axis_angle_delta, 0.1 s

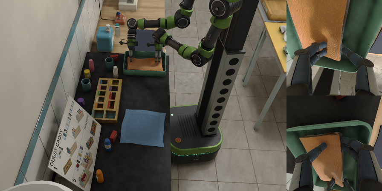R 505 -174 43, 3 17 -98, -19 -97 -18, 37, tips 0 -28 146, 12 26 147, -12 26 147. L 318 -142 42, 4 17 -98, -19 -97 -17, 37, tips 0 28 146, 12 -26 147, -12 -26 146. Base. Camera 660 1424 1416, -10 -66 -74, -99 13 2

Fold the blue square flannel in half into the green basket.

right position: 0.0 -0.1 0.2; gripper: 3.7; thumb: 0.0 0.0 0.0; index: 0.0 0.1 0.0; middle: 0.0 0.0 0.0
left position: 0.0 -0.1 0.2; gripper: 3.7; thumb: 0.0 -0.1 0.0; index: 0.0 0.0 0.0; middle: 0.0 -0.1 0.0
base: 0.0 0.0 0.0
